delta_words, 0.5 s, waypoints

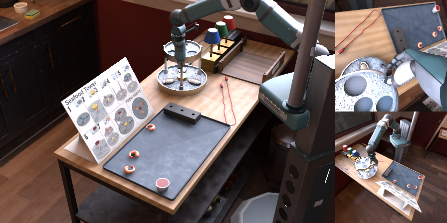R 62 971 1725, 5 80 60, -5 60 -80, 29, tips 15 26 124, 24 69 125, 6 72 125. Base. Camera 2016, 0 60 80, 100 1 0

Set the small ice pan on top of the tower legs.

R right 0 tipaway 0 open 11t500495500i500506500m500504500 B500500500
